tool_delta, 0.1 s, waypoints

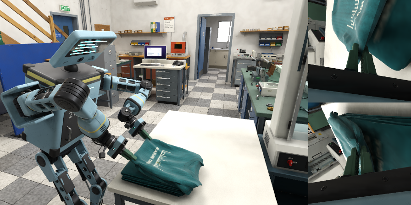R -107 568 815, 79 59 -16, -56 81 20, 6. L -36 569 1010, 71 59 -39, -56 81 20, 7. Base. Camera 696, 0 32 95, 100 1 0

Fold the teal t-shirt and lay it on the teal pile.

R501515497501503500494 L502521497502498500493 B500500500
